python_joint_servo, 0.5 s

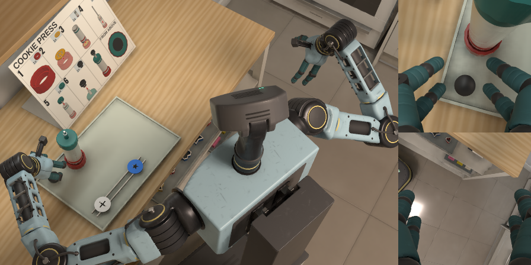R joints -48 42 89 142 -89 107 -132, 254 -445 258, 41 1 -91, 66 -70 29, 112, tips 19 -66 131, 19 66 131, -19 66 131, -19 -66 131. L joints 47 62 -51 85 93 -67 41, 541 313 82, 24 -42 -87, -87 -48 0, 48, tips 19 33 131, 19 -32 131, -19 -32 131, -19 32 131. Torso joints 776. Base. Camera -287 457 1584, 36 -33 -87, -65 -76 1
right.servo_j([-0.837, 0.726, 1.547, 2.483, -1.556, 1.864, -2.297])
right.gripper.move(0.112)
right.move_thumb(0.019, -0.066, 0.131)
right.move_index(0.019, 0.066, 0.131)
right.move_middle(-0.019, 0.066, 0.131)
right.move_ring(-0.019, -0.066, 0.131)
left.servo_j([0.821, 1.089, -0.897, 1.489, 1.626, -1.174, 0.713])
left.gripper.move(0.048)
left.move_thumb(0.019, 0.033, 0.131)
left.move_index(0.019, -0.032, 0.131)
left.move_middle(-0.019, -0.032, 0.131)
left.move_ring(-0.019, 0.032, 0.131)
torso.move(0.776)
base.move(0.000, 0.000, 0.000)

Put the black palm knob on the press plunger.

left.servo_j([0.765, 1.048, -0.913, 1.429, 1.609, -1.107, 0.662])
left.gripper.move(0.026)
left.move_thumb(0.019, 0.021, 0.131)
left.move_index(0.019, -0.020, 0.131)
left.move_middle(-0.019, -0.020, 0.131)
left.move_ring(-0.019, 0.020, 0.131)
